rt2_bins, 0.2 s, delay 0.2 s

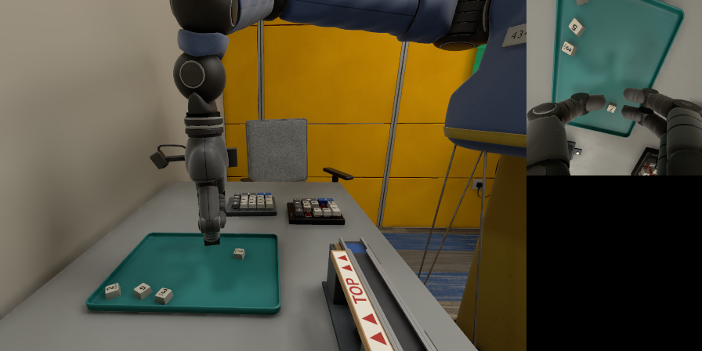R 834 -88 58, -1 0 -100, -16 -99 0, 24, tips 0 -24 159, 15 22 160, -15 22 160. Base. Camera 881 320 286, -32 -90 -29, -94 34 -1

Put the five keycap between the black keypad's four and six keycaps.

0 164 142 119 128 127 84 215 128 128 128 128 128 128 128 128 128 128 128 128
